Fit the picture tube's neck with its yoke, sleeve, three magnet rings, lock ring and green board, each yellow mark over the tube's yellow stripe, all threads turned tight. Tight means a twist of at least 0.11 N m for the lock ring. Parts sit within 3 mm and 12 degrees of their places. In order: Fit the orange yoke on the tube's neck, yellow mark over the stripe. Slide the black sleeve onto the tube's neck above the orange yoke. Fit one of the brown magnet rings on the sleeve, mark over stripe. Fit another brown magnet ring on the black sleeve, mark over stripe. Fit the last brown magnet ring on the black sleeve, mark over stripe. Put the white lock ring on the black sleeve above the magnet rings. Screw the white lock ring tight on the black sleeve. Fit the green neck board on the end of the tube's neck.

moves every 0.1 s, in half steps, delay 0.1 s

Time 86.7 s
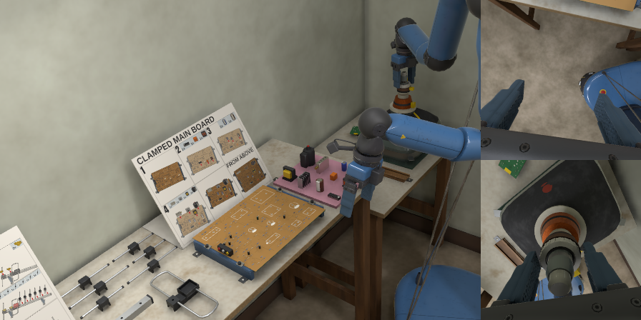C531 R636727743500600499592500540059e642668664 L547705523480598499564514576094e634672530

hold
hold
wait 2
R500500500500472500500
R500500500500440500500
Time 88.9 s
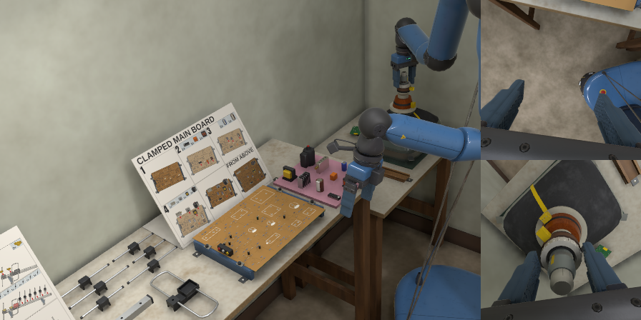C531 R636727743500600500409500459058e642668664 L547705523480598499564514576094e634672530

R500500500500390500500
R500500500500390500500
R500500500500388500500
R500500500500388500500
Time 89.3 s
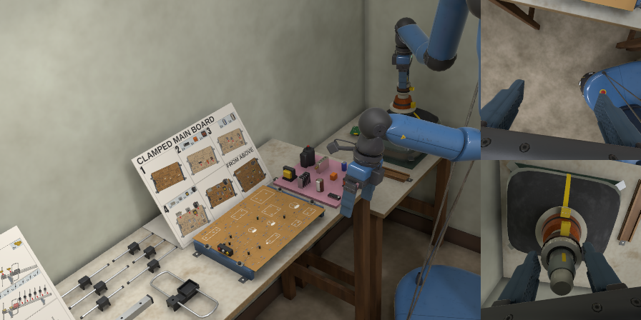C531 R636727744500600500471500404058e642668664 L547705523480598499564514576094e634672530

R500500500500388500500
R500500498500388500500
R500498498498390500500
R500498500498392500500
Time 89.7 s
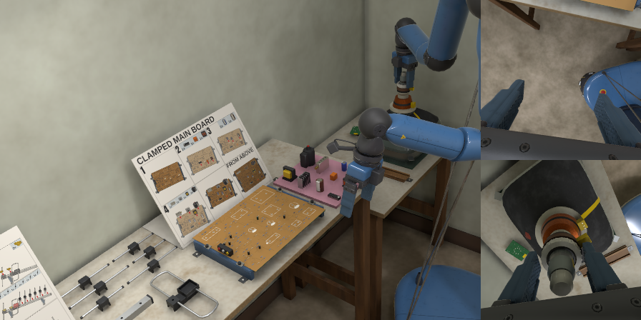C531 R636727743500600500553500415058e642668664 L547705523480598499564514576094e634672530

R500500502500408500500
R500500500500430502500
R500500500500460502500
R502500500500486500500
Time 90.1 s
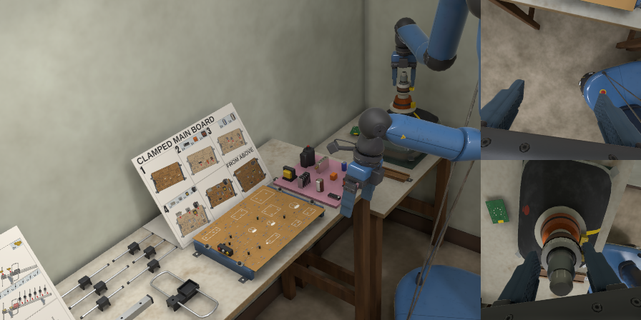C531 R636727743500600499595500469058e642668664 L547705523480598499564514576094e634672530

hold
hold
R500498500500502500482
hold
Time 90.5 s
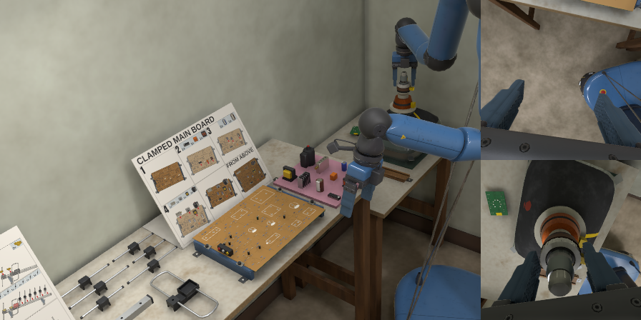C531 R636727743500600499597500474058e642668664 L547705523480598499564514576094e634672530

hold
R500500500
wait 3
R500506500
R500510500500504500500
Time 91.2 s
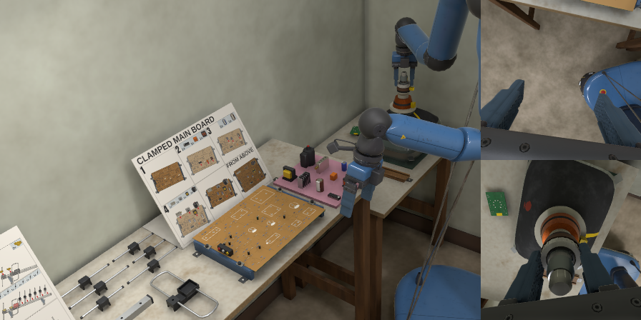C531 R636727743500600499597500474048e642668664 L547705523480598499564514576094e634672530

R500510500502524500500
R500510500500550500500
R500512500500576500500
R500514500500596500500
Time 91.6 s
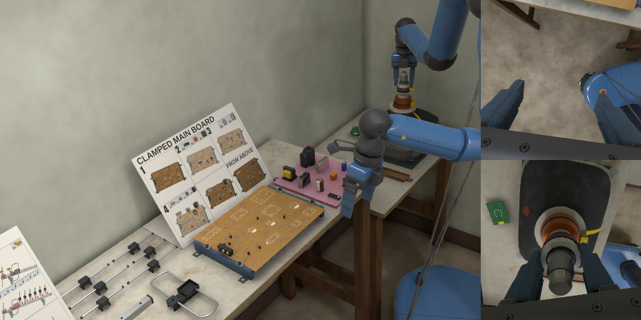C531 R636727743501600500586499450048e642668664 L547705523480598499564514576094e634672530

R500516500500606500500
R500518500500608500500
R500518500500606500500
R500520500500606500500
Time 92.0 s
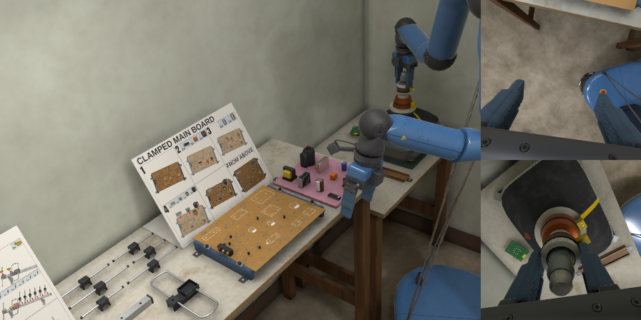C531 R636727743501600500525499403048e642668665 L547705523480598499564514576094e634672530

R500522500500606500500
R500524500500606500500
R500524500500596500500
R500526500500584500500
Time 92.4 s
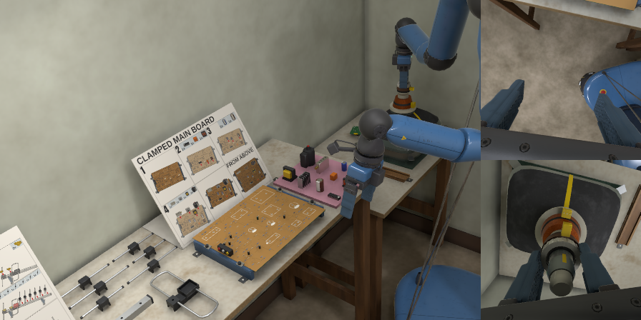C531 R636727743500600500449500414048e642668665 L547705523480598499564514576094e634672530

R500526500500568500500
R500526500500554500500
R500526500498538498500
R500526500498526498500
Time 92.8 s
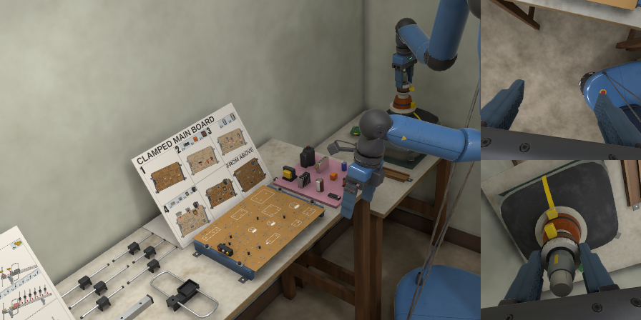C531 R636727743500600501416500447048e642668664 L547705523480598499564514576094e634672530

R500526500498514500500
hold
hold
R500526500498510498500
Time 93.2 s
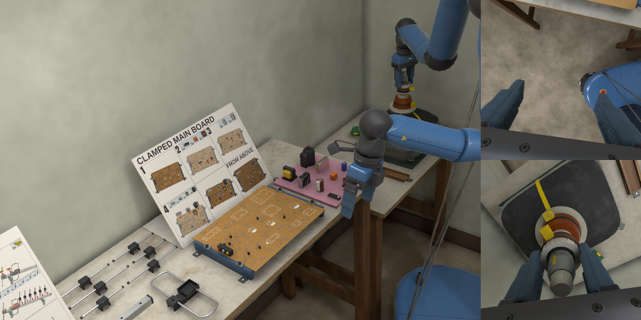C531 R636727743500600500411500454048e642668664 L547705523480598499564514576094e634672530

R500526500498518498500
R500526500498522500500
R500526500498524500500
R500526500498524500500
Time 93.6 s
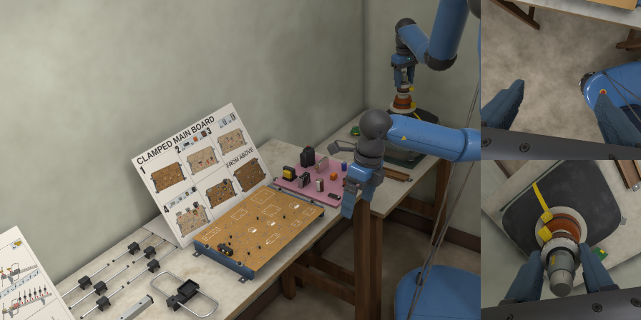C531 R636727743500600500406500466048e642668665 L547705523480598499564514576094e634672530

R500526500498520500500
R500526500498512498500
hold
hold
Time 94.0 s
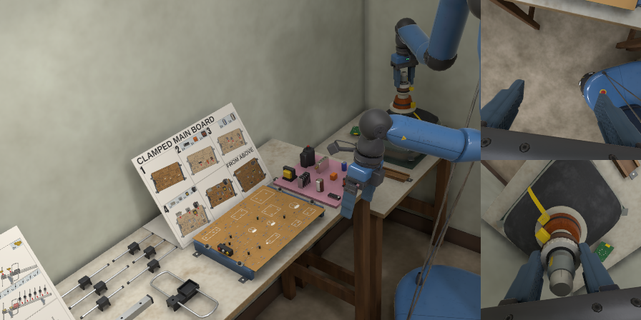C531 R636727743500600500403500476048e642668665 L547705523480598499564514576094e634672530

R502526500498506500500
R502526500498512500500
R502526500498514498500
R500526500498516500500
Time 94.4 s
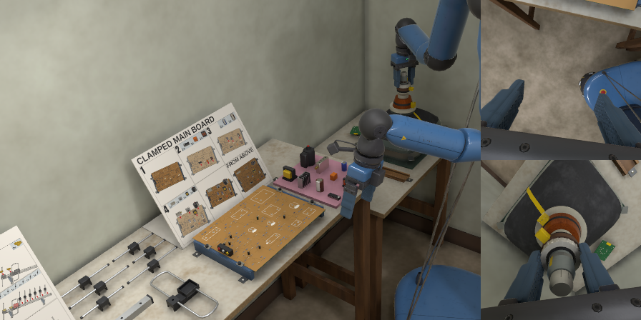C531 R636727744500600500402500481048e642668665 L547705523480598499564514576094e634672530

R500526500498516500500
R500524500498512500500
hold
R500524500498504498500
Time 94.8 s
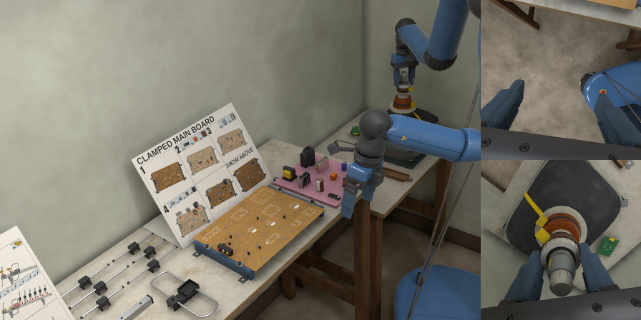C531 R636727744500600500401500489048e642668665 L547705523480598499564514576094e634672530

hold
hold
R502518500
R502512500
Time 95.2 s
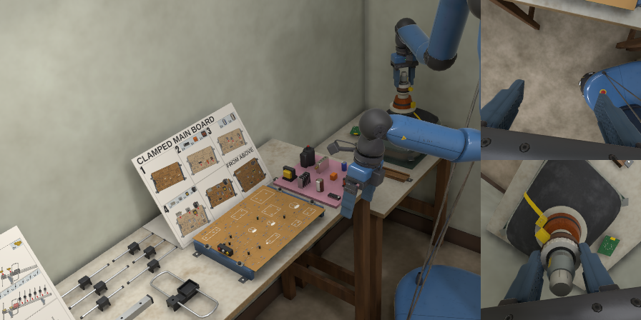C531 R636727744500600500400500490048e642668664 L547705523480598499564514576094e634672530

R502506500
R502500500
hold
R500500500500498500500
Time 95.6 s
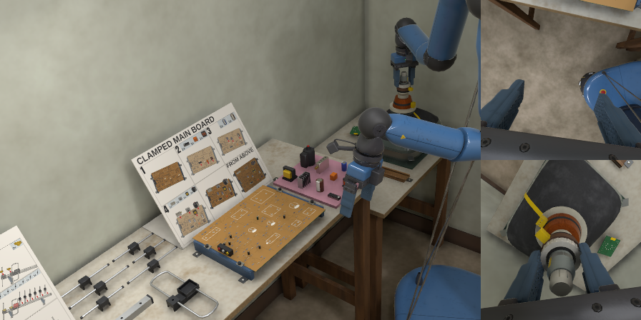C531 R636727744500600500400500491048e642668664 L547705523480598499564514576094e634672530

R500500500500492500500
R500500500500484500500
R500500500500480500500
R500500500500482500500
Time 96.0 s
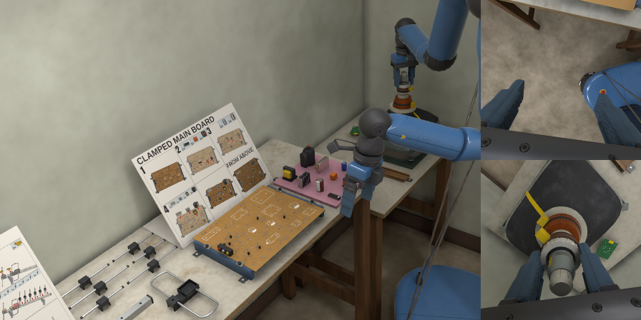C531 R636727743500600500402500480048e642668664 L547705523480598499564514576094e634672530

R500500500500490500500
R502500500500496500500
hold
hold
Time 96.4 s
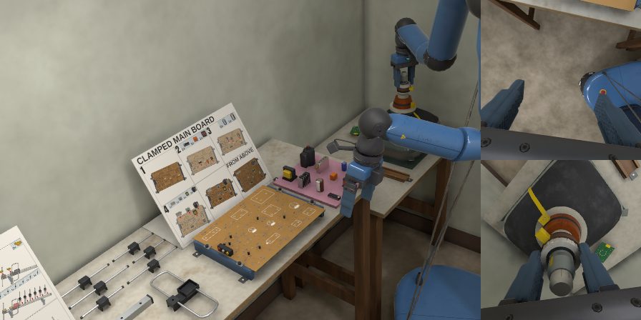C531 R636727743500600500403500475048e642668664 L547705523480598499564514576094e634672530

R500500500500500500520
hold
hold
hold
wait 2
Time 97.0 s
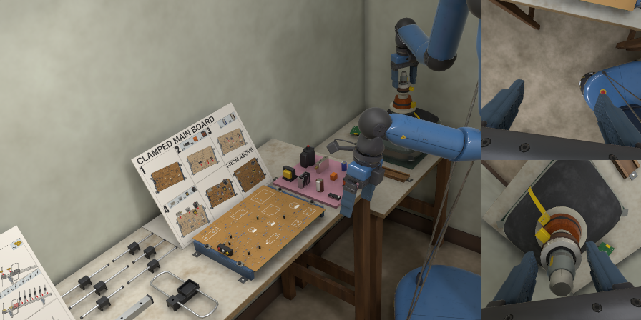C531 R636727743500600500403500475068e642668664 L547705523480598499564514576094e634672530

hold
hold
R500478500
R497456507502504500500
R484438529504516501500
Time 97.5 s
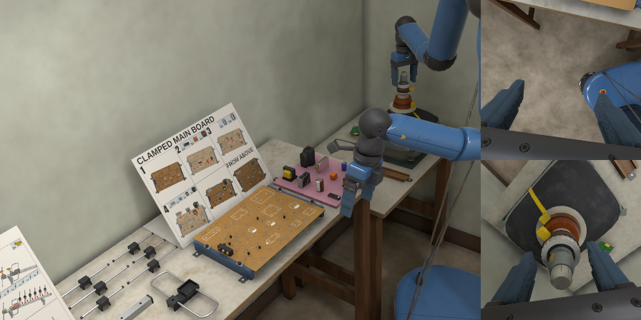C531 R636724744500600500403500476068e642668664 L547705523480598499564514576094e634672530

R468428554509530503500
R442440570510538502500
R419464575512542500500
R400490570514544498500
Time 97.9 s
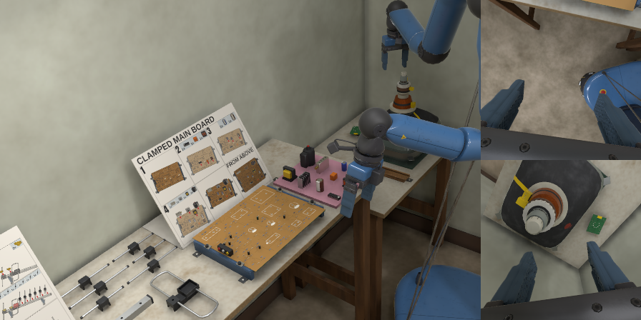C531 R624710758500600508400500504068e637663676 L547705523480598499564514576094e634672530

R392510561514544498500
R396522550514540498500
R407524543514536498500
R430522531510528498500
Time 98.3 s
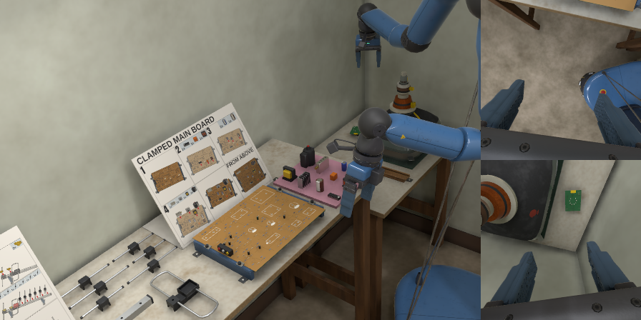C531 R602714770507598517406501534068e625655685 L546705523480598499564514576094e634672530

R455516521506518499500
R478510512504508499500
hold
hold
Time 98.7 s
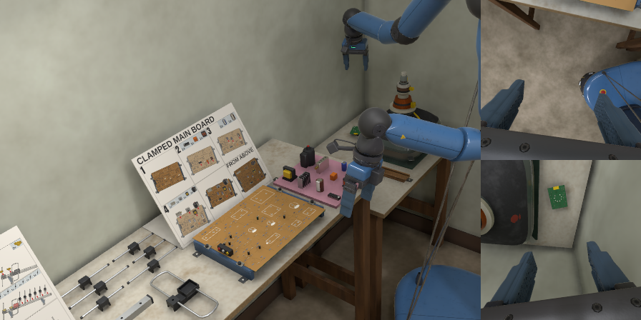C531 R595716773509598519409500542068e621651689 L546705523480598499564514576094e634672530

hold
L500502500
R500508500e502508500 L500508500e500508500
R500518500e500518500 L500516500e500518500
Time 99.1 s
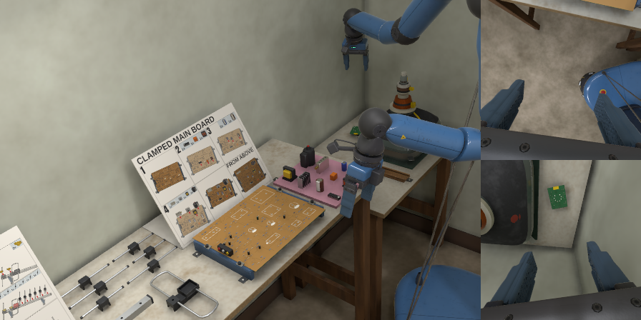C531 R595717773509598519409500542068e621652689 L547706523480598499564514576094e634673530

R500526500e500528500 L500526500e500528500
R500534500e500536500 L500534500e500536500
R500542500e500542500 L500542500e500540500
R500548500e500542500 L500548500e502542500
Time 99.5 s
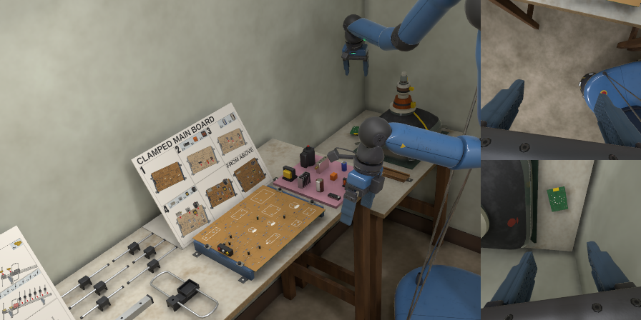C531 R595723773509598519409500542068e621657689 L547712523480598499564514576094e634678530

R500552500e500542500 L500552500e504540499
R500546500e500540500 L500544500e502540500
R500538500e500540500 L500538500e500540500
R500538500e500540500 L500538498e500540500
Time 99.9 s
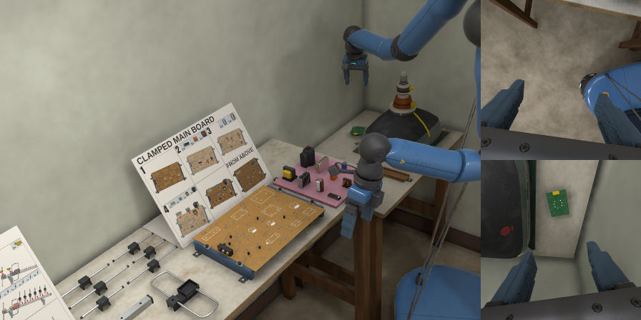C531 R595734773509598519409500542068e621666689 L547723523480598499564514576094e635687530

R500540500e500540500 L500540498e500540500
R500538500e500542500 L500538500e500540500
R500538500e500542500 L500540500e500540500
R502538500e502542500 L500538500e500540500
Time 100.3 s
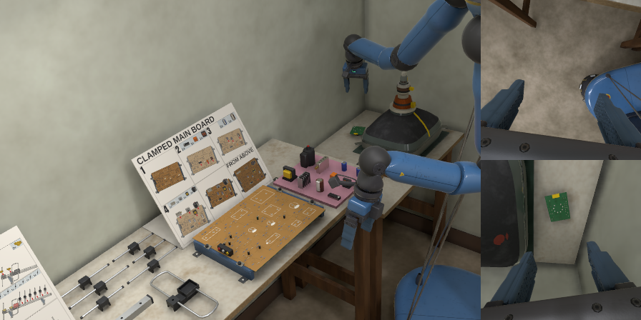C531 R595744773509598519409500542068e621678689 L546733523480598499564514576094e635698530

R502540500e500540500 L502540500e502540500
R500540500e500540500 L500540500e502540500
R500540500e500540500 L500540500e500540500
R500538500e500540500 L500538500e500540500
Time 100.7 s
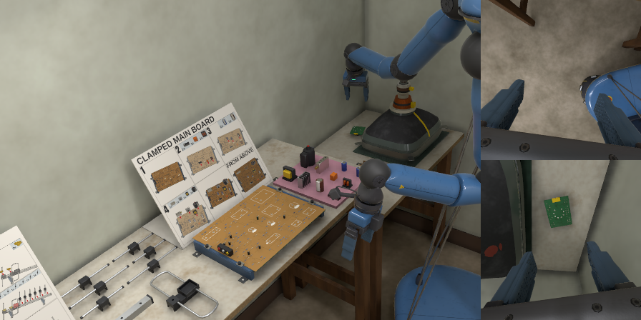C531 R595753773509598519409500542068e621686689 L547742523480598499564514576094e635707530

R500540498e500540500 L500540500e500540500
R500538500e500540500 L500538500e500540500
R500538500e500540500 L500538500e500540500
R500538500e500540500 L500538500e500540500
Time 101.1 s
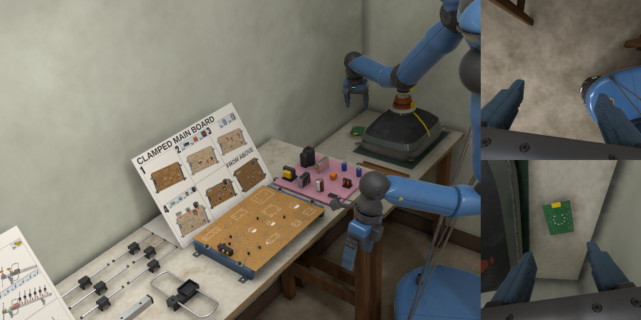C531 R595761773509598519409500542068e621693689 L547750523480598499564514576094e635714530

R500538500e500540500 L500538500e500540500
R500538500e500540500 L500540500e500540500
R500538500e500540500 L500538500e500540500
R500538500e500540500 L502538500e502540500
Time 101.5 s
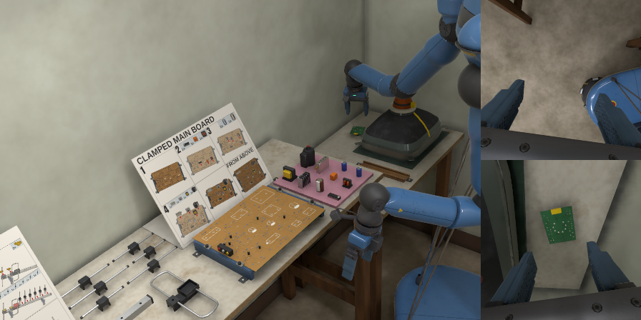C531 R595769773509598519409500542068e621702689 L546758523480598499564514576094e635723530

R500540500e500542500 L500540500e502540500
R500538500e500542500 L500538500e500540500
R500532500e502542498 L500532500e498542500
R500524500e502538498 L500524500e496536501
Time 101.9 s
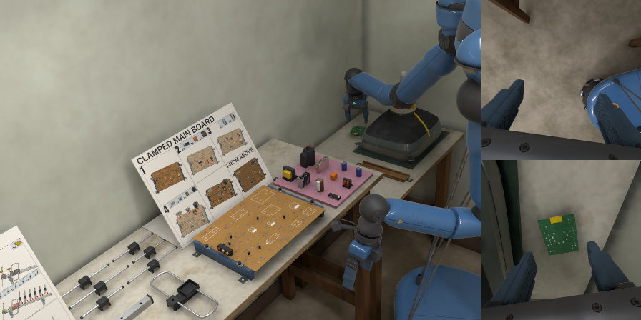C531 R595778773509598519409500542068e621711689 L547767523480598499564514576094e635732530

R500516500e500524500 L500516498e498522500
hold
hold
hold
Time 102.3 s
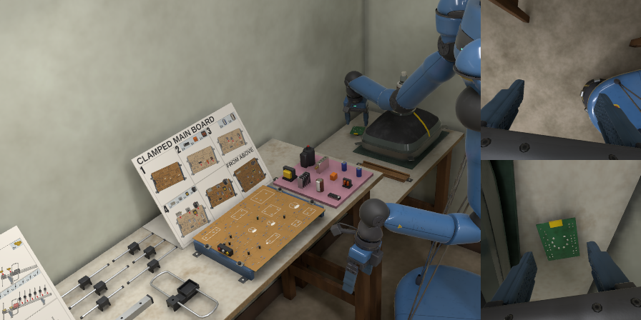C531 R595781773509598519409500542068e621716689 L546770523480598499564514576094e634737530

hold
R500514500
R502526500
R502536502
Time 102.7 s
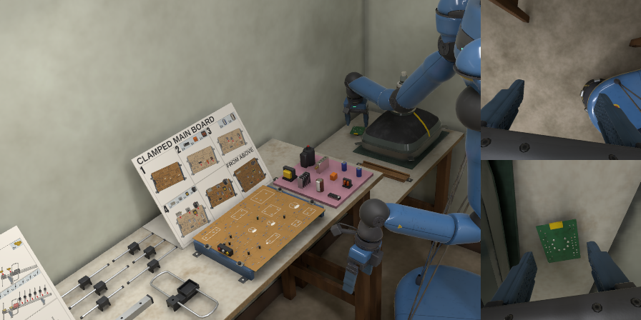C531 R595783773509598519409500542068e621716689 L547770523480598499564514576094e634737530

R503540504
R503534504
R500524502
R500512502
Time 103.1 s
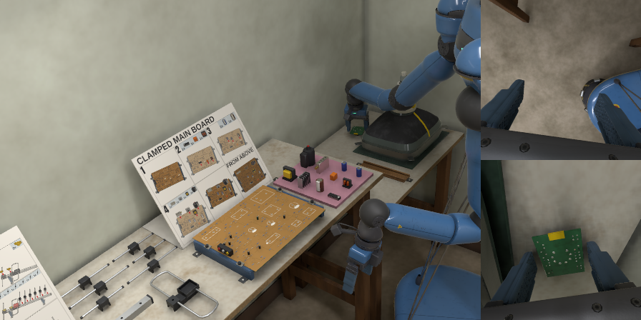C531 R596791774509598519409500542068e621714691 L547770523480598499564514576094e634737530

R500504500
hold
R500500500500500500478
hold
R500500500
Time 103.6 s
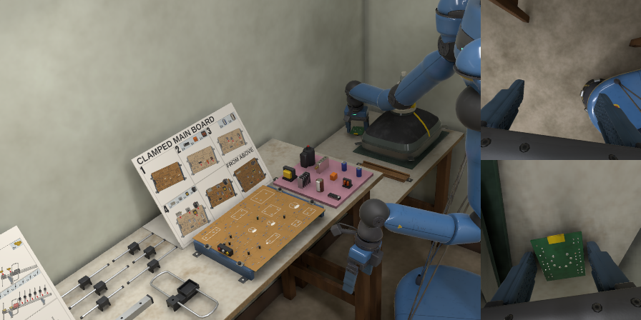C531 R596792774509598519409500542068e620714692 L547770523480598499564514576094e634737530

hold
hold
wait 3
R500498500 L500498500
R500492500e500492500 L500492500e502492500
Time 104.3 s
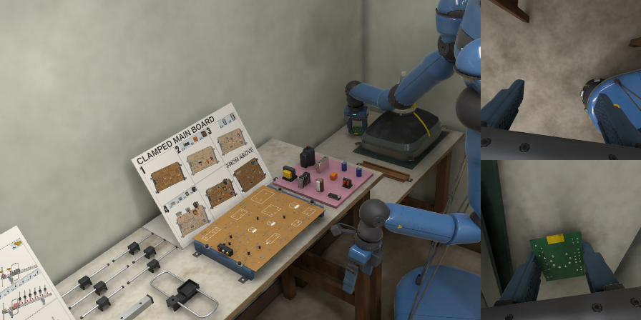C531 R596792774509598519409500542055e620714692 L547770523480598499564514576094e634737530

R500480500e500480500 L500480500e502480500
R500468500e500468500 L500470500e502468500
R500460500e502462500 L500462500e500462500
R500454500e502462498 L500454500e498460500
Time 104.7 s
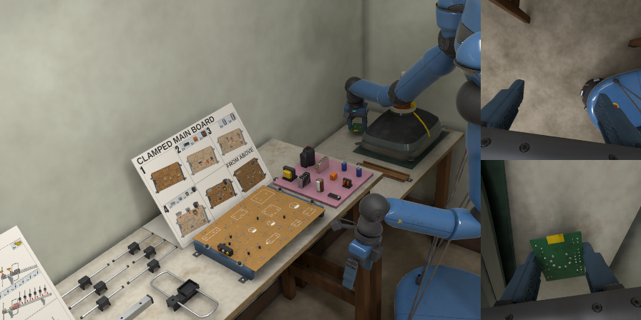C531 R596785774509598519409500542055e620708692 L546763523480598499564514576094e634731530

R502448500e501464496 L500448500e498460500
R502454500e502462498 L500454500e500460500
R500460500e500460500 L500460500e500460500
R500462500e500460500 L500462500e502460500
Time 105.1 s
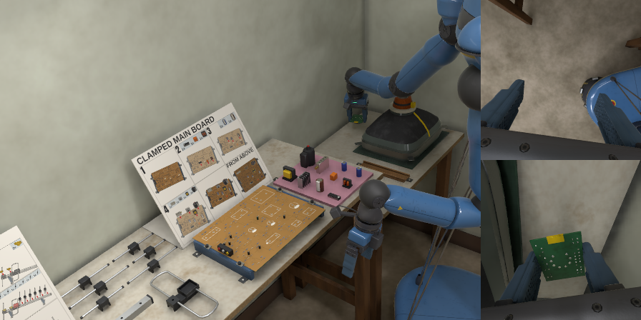C531 R596775774509598519409500542055e621699691 L547753523480598499564514576094e633722530

R500458500e500460500 L500460500e500460500
R500460500e500460500 L500462500e502460500
R500460500e500460500 L500460500e500460500
R500462500e500460500 L500460500e502460500
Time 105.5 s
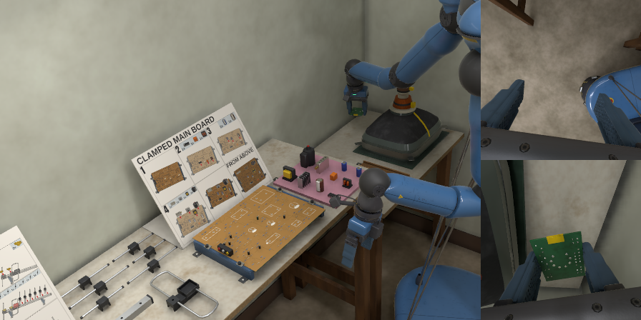C531 R596766774509598519409500542055e620690691 L547744523480598499564514576094e633713530

R500460500e500460500 L500460500e500460500
R500460500e500460500 L500462500e502460500
R500460500e500462500 L500460500e500460500
R500458500e502462498 L500458498e500460500
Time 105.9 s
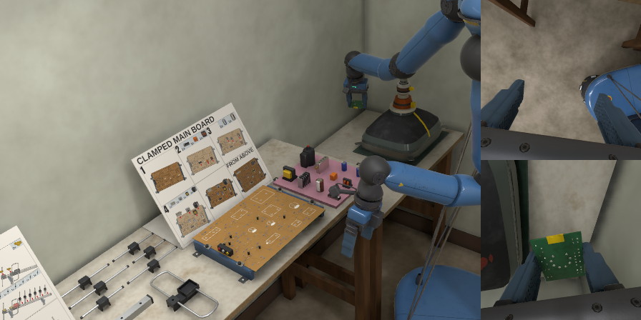C531 R596757774509598519409500542055e620681691 L547735523480598499564514576094e633704530

R500458500e502462498 L500460498e500460500
R500460500e500460500 L500462500e502460500
R500464500e500460500 L502464500e502460500
R500462500e500462500 L500462500e502460500
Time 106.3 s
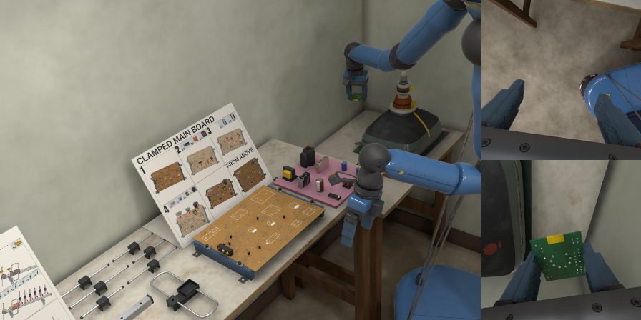C531 R596748774509598519409500542055e620673691 L547727523480598499564514576094e633696530

R500460500e502462498 L500460500e500460500
R500460498e500462500 L500460500e500460500
R500464498e500460500 L500462500e502460500
R500468500e500458502 L500470500e504460499
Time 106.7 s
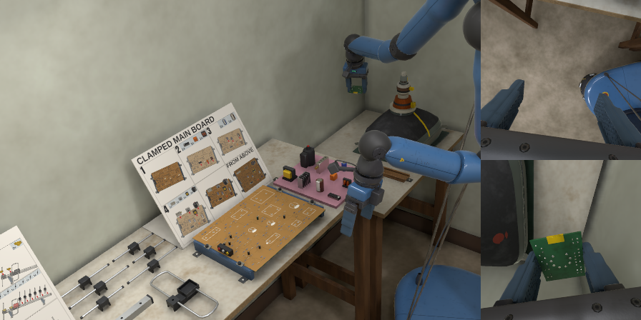C531 R596741774509598519409500542055e620666691 L547719523480598499564514576094e633689530

R500478500e499464504 L500478500e506466501
R502490500e500482502 Le504482499
hold
R500498500 L500498500
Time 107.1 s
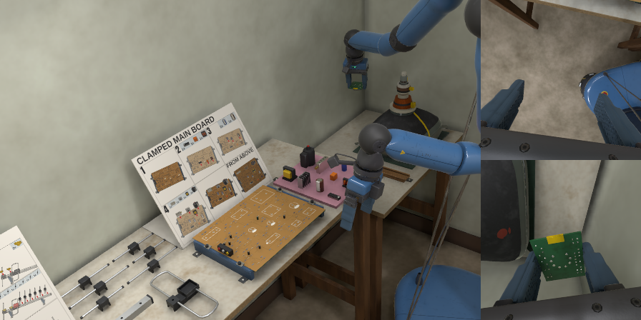C531 R596737774509598519409500542055e620659692 L547715523480598499564514576094e634682530

hold
hold
R502496500
R511484492500496500500
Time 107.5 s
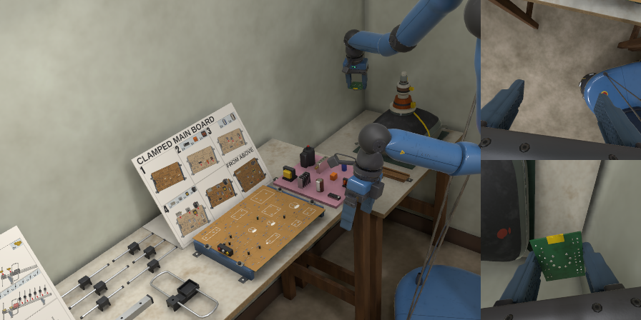C531 R596737774509598519409500542055e620659691 L546715523480598499564514576094e634682530

R524468484500492500500
R538450474500480500500
R551436464500468500500
R558430459500456500500
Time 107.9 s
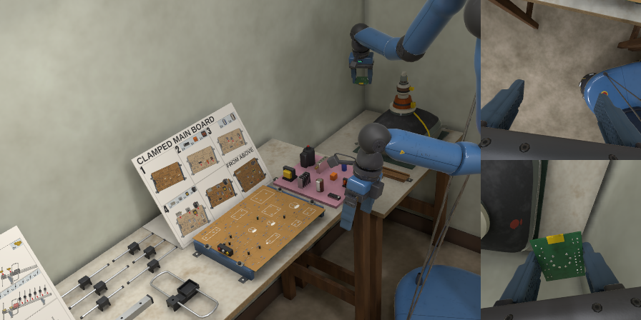C531 R604727769506598520404500528055e627669681 L546715524480598499564514576094e634682530

R560432458500450500500
R558438459498446498500
R557446461498446498500
R555456461500446500500
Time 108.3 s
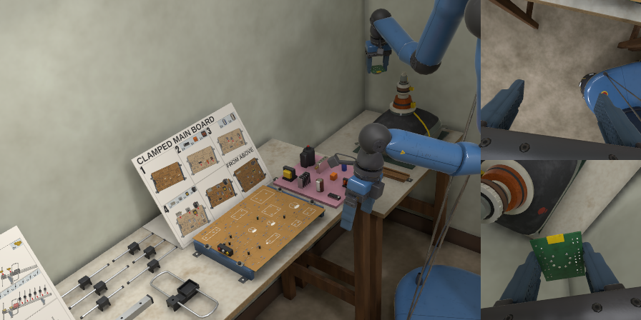C531 R616713759497598521401500488055e635675672 L547715523480598499564514576094e634682530

R555464461500444500500
R554474459500444498500
R554482457500446498500
R550494460498450500500
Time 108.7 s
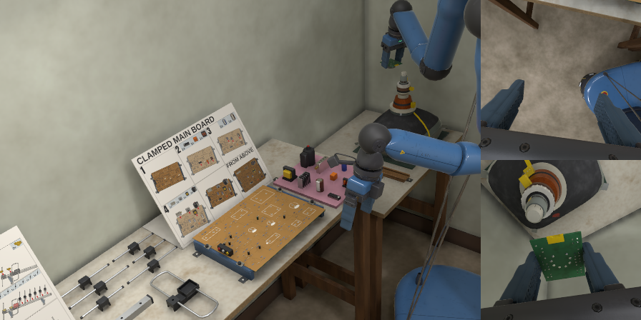C531 R627707751490598519412500453055e640677667 L546715523480598499564514576094e634682530

R543504465498454500500
R530508473500464498500
R519508481500476498500
R511504490500488500500
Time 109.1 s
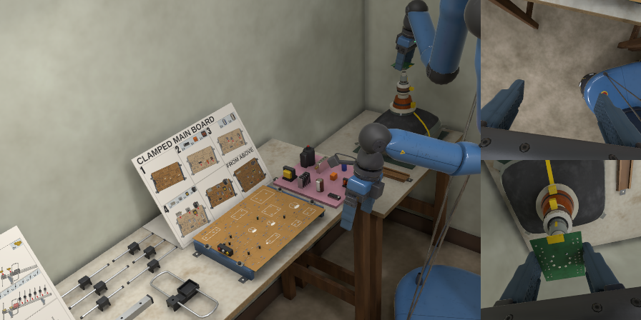C531 R635708744485598515430500428055e644679662 L547715523480598499564514576094e634682530

R504500497500496500500
hold
hold
R500510500
